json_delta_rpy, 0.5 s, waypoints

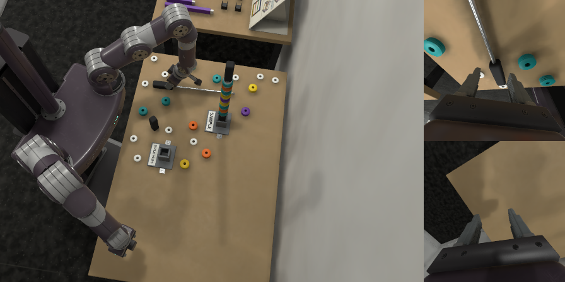R 387 -312 162, 0 0 -100, 0 100 0, 60. L 214 410 68, -37 6 -93, -15 -99 0, 60. Base. Camera 682 -371 1568, -12 36 -93, 92 40 4

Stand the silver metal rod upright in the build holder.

{"right": {"position": {"x": 0.1, "y": -0.2, "z": -0.1}, "rotation": {"roll": 0.0, "pitch": -0.1, "yaw": 0.0}}, "left": {"position": {"x": -15.8, "y": -0.6, "z": 1.6}, "rotation": {"roll": 0.3, "pitch": 2.6, "yaw": 20.1}}, "base": {"forward": -0.1, "left": 0.0, "turn_left": 0.0}}
